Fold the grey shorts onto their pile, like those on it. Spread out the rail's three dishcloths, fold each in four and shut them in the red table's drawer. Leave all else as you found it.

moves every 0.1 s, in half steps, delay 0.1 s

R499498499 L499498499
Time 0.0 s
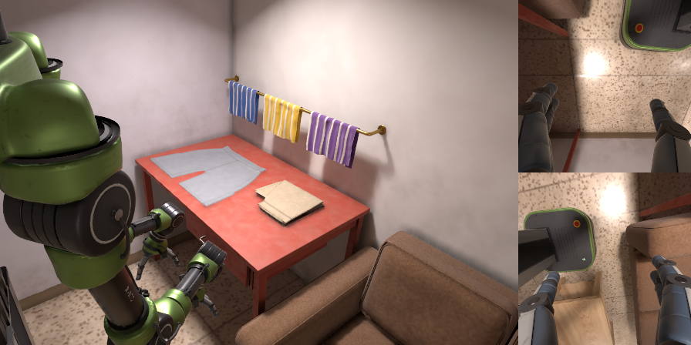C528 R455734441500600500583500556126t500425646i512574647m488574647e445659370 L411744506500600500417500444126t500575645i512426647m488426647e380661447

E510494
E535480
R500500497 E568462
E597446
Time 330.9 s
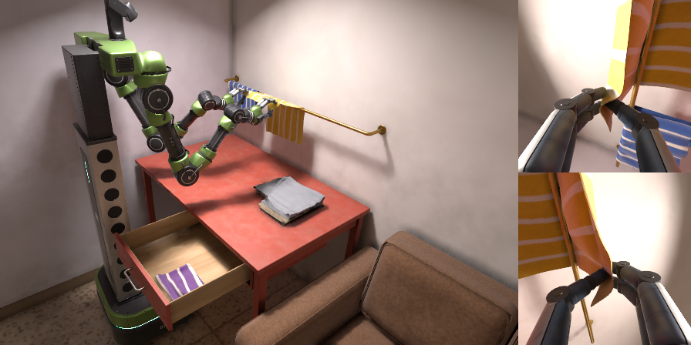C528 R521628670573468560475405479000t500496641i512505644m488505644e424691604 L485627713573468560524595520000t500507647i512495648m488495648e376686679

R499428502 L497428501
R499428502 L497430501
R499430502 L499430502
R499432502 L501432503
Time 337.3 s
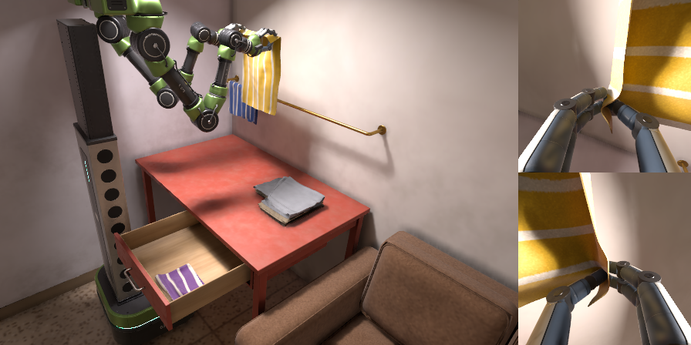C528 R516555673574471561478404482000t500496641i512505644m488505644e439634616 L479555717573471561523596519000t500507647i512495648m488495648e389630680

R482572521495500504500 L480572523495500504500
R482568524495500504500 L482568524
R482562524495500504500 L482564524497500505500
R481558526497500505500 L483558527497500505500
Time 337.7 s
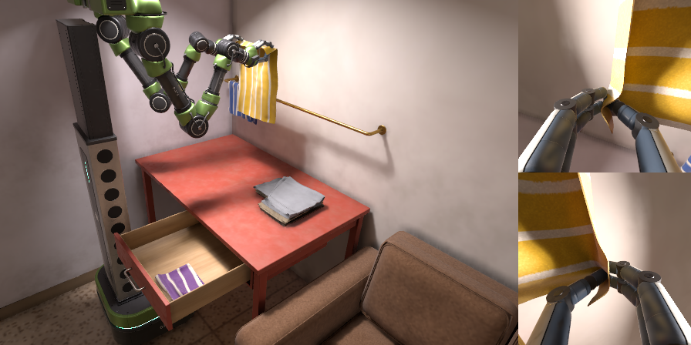C528 R513568677574475562480403484000t500496641i512505644m488505644e430639613 L476568720574474562520596517000t500507647i512495648m488495648e379636682

R481556526497500505500 L482556529496500507500
R482556529496500507500 L482556529494500506500
R482556529494500506500 L481556530494500506500
R482556531494500506500 L481556530494500506500
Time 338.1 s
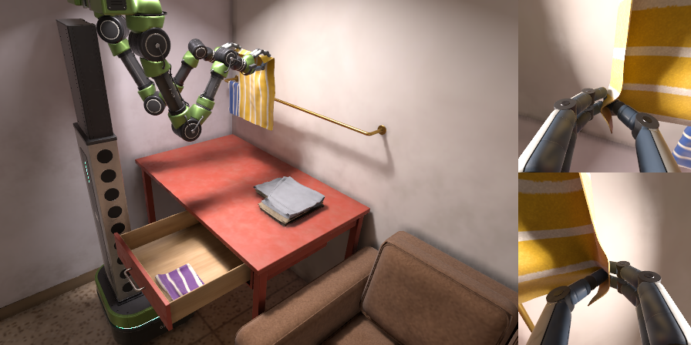C528 R510579682575479562484402486000t500496641i512505644m488505644e423641610 L474579726575478562517598514000t500507647i512495648m488495648e371639684

R482556531494500506500 L481556533496500507500
R481556533 L481556533496500507500
R482554531497500505500 L482556531496500507500
R482556531496498507500 L482554531495498504500
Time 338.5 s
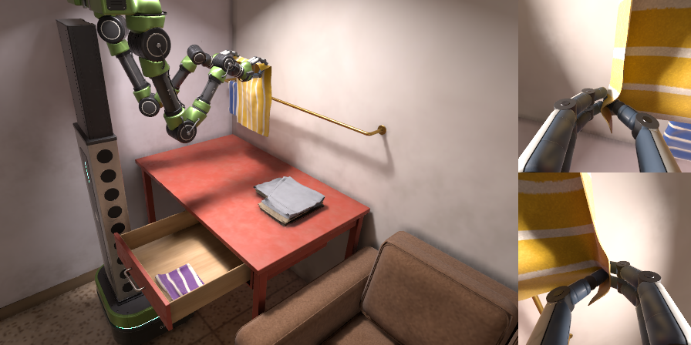C528 R508588687576483563487401489000t500496641i512505644m488505644e419642609 L471588731576483563513598511000t500507647i512495648m488495648e366641685

R482554531496498507500 L482554531495498504500
R485554531494500506500 L484554532494500506500
R485554531494500506500 L485554531496500507500
R486552529494500506500 L486554529496500507500
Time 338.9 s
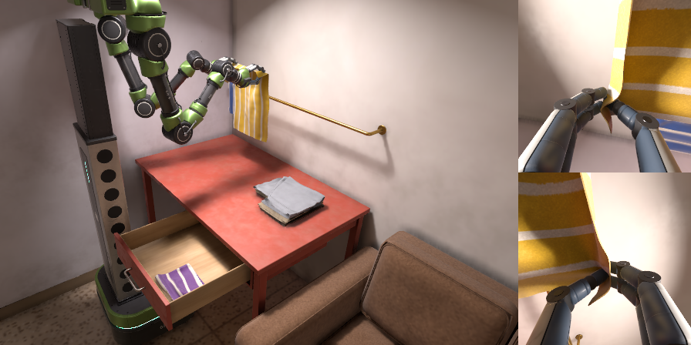C528 R505598693576487564490401492000t500496641i512505644m488505644e416643608 L469598737576487564510599508000t500507647i512495648m488495648e360643686

R487552527496500507500 L487554527496500507500
R488552526496500507500 L487552527494500506500
R488552526497500505500 L488552526494500506500
R488552526495500504500 L488552526
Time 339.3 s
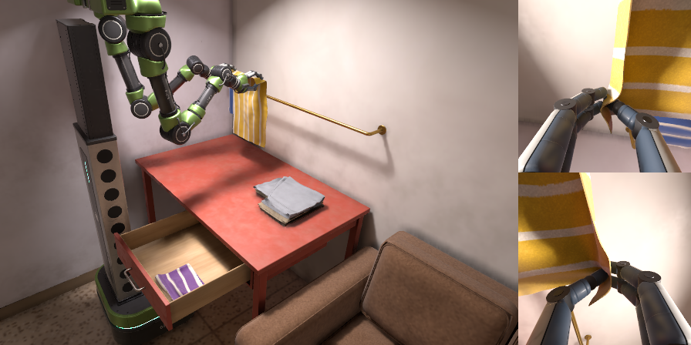C528 R503609699577493564494400495000t500496641i512505644m488505644e413644607 L467609743577492564506600505000t500507647i512495648m488495648e354644686

R489552524494500506500 L489550524497500505500
R489550524494500506500 L489550524496500507500
R492546523497500505500 L492546523
R494542520497500505500 L493544522495500504500
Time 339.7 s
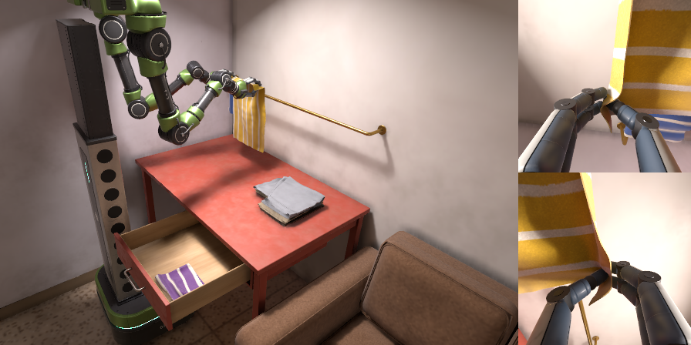C528 R502617703577497564497400498000t500496641i512505644m488505644e412644607 L465617747577496564503600503000t500507647i512495648m488495648e351645686

R494536517497498505500 L494538517495500504500
R493530515 L493532515
R495526511498500503500 L494526513498500503500
R496522510 L496520510498500503500
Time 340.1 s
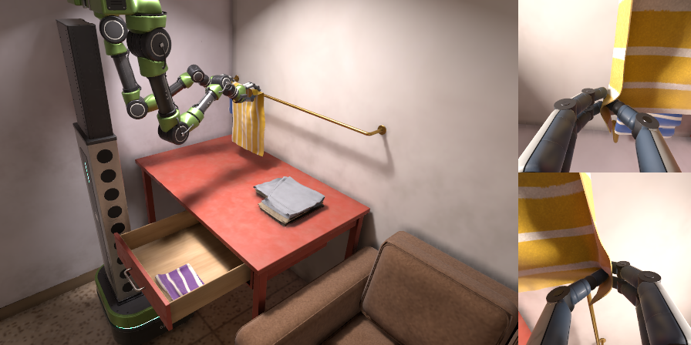C528 R501624707577500564500400500000t500496641i512505644m488505644e412644607 L464624750577499564501600500000t500507647i512495648m488495648e349645686

R498516506497500501500 L497514505
R498510503497500501500 L497510505
R497504501
hold
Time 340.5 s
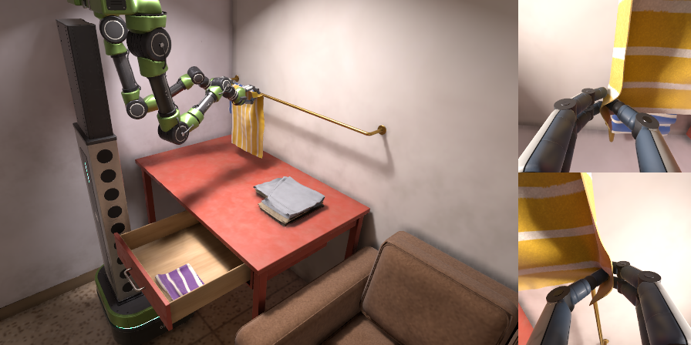C528 R501628708577502564501400501000t500496641i512505644m488505644e412644608 L464628752577501564499600499000t500507647i512495648m488495648e348645686

hold
hold
hold
hold
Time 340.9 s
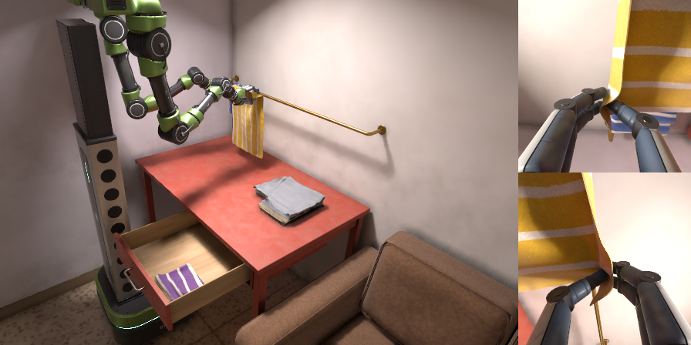C528 R501628708577502564501400502000t500496641i512505644m488505644e412644608 L464628752577501564499600499000t500507647i512495648m488495648e348645686

R499498497 L499498497
hold
hold
hold
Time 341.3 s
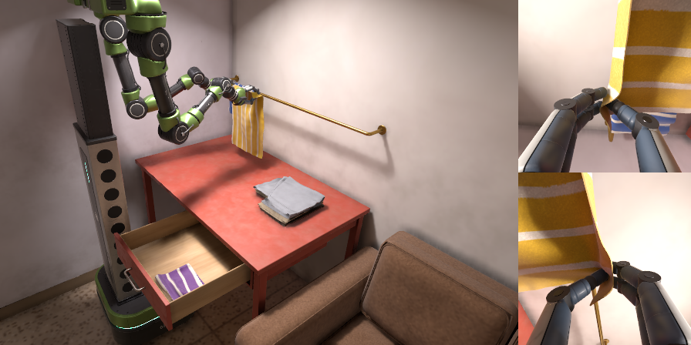C528 R501628708577502564501400502000t500496641i512505644m488505644e412644608 L464628752577501564499600499000t500507647i512495648m488495648e348645686

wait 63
R499500497 L497500498
R499506497 L497506498499500502500
R498514496499500502500 L498514499
R497524498498500503500 L498524499498500503500
R497534498497500505500 L497534498497500505500
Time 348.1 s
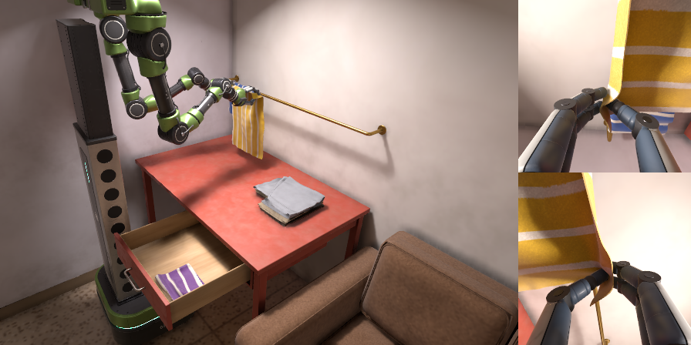C528 R501630708577503564502400502000t500496641i512505644m488505644e412644608 L464630752577502564498600498000t500507647i512495648m488495648e348645686

R497546498496500507500 L495544497494500506500
R496554495495500508500 L495554497493500507500
R494562494491500511500 L494562494492500509500
R489564491491500511500 L491566492491500511500
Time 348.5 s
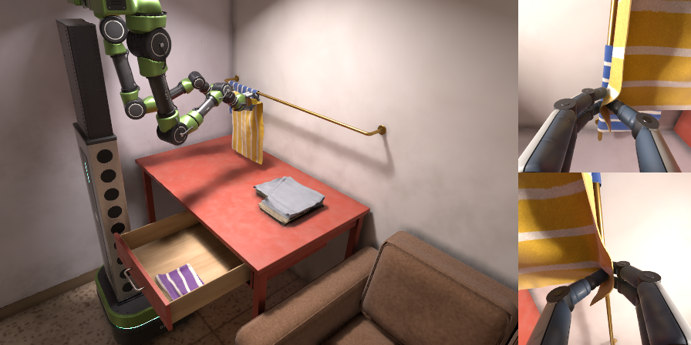C528 R500639708577508564506400505000t500496641i512505644m488505644e411644606 L464638752577507564494600495000t500507647i512495648m488495648e347645685

R482566484490500512500 L482566484490500512500
R470564476490500512500 L470562476490500512500
R459560467490500512500 L459560467490500512500
R452556460490500512500m500487494 L452556460490500512500
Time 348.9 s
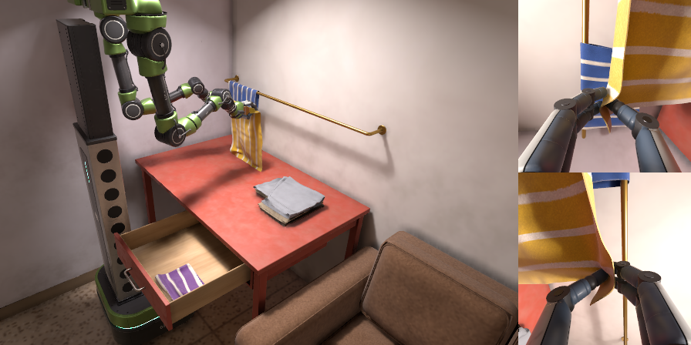C528 R497651705576517563513402511000t500496641i512505644m488505644e409645604 L460650749576517563487599489000t500507647i512495648m488495648e344646684

R450554459490500512500 L450556459489500514500
R452554460490500512500 L452556460489500514500
R455556462490500512500 L454556461490500512500
R457556463489500514500 L455556462490500512500
